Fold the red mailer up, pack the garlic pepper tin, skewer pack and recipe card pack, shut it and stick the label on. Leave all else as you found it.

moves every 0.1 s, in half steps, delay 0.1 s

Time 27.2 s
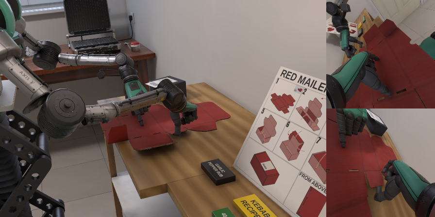C521 R504631533504599510530489595030t515516607i516578607m506544574r490540566l478539560e435577450 L466633569507600501465501594072t513514622i515398625m506457573r490459565l479461559e378577616

R493482519
R492484521t505501499
R492486521t505501499
R493494519
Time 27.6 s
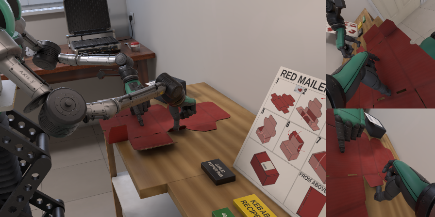C521 R503627536504599510530489595029t515517607i516578607m506544574r490540566l478539560e436576451 L466633569507600501465501594072t513514622i515398625m506457573r490459565l479461559e378577616

Rt505500499
hold
hold
R505522487506500499500
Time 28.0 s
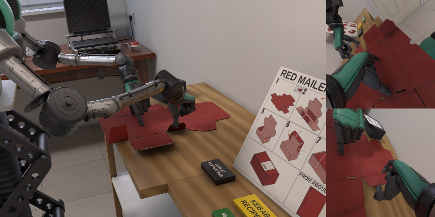C521 R503626536504599510530489595028t516518606i516578607m506544574r490540566l478539560e436576451 L466633569507600501465501594072t513514622i515398625m506457573r490459565l479461559e378577616

R511536468513498496500t504499500
R512554465513500496500t503498500
R508556480512500497500
R501538506510500497500t497499500
